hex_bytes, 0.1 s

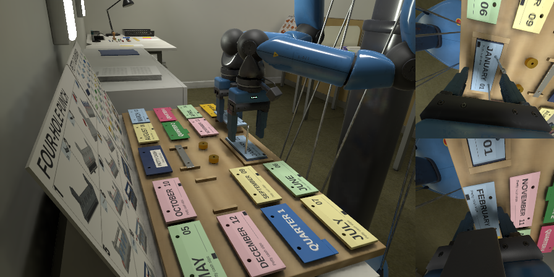R 79 317 879, 1 100 0, -94 1 -34, 55. L 110 306 715, 0 100 0, -94 0 -34, 71. Base. Camera 372, 1 41 91, 100 -3 0

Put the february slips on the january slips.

8747FF7108008008007A585E81171B8008008003E7800800800
